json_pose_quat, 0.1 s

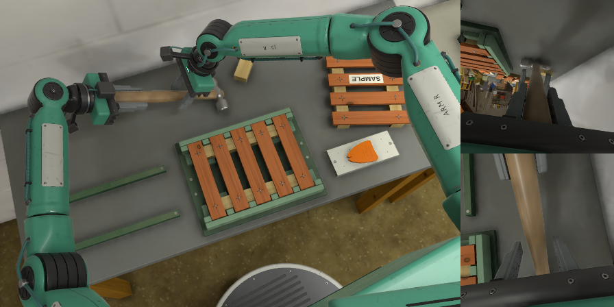R 712 12 75, 5 50 -87, 99 -10 0, 48. L 724 107 121, -10 -83 -55, 99 -11 -1, 32. Base. Camera 198 132 1060, 30 -16 -94, -45 -89 0
{"right": {"position": [0.712, 0.012, 0.075], "rotation": [0.174, -0.718, -0.646, -0.191], "gripper": 0.048}, "left": {"position": [0.724, 0.107, 0.121], "rotation": [0.315, 0.655, 0.588, -0.356], "gripper": 0.032}, "base": [0.000, 0.000, 0.000]}

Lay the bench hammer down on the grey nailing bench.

{"right": {"position": [0.712, 0.012, 0.076], "gripper": 0.011}, "left": {"rotation": [0.313, 0.656, 0.588, -0.355], "gripper": 0.022}}
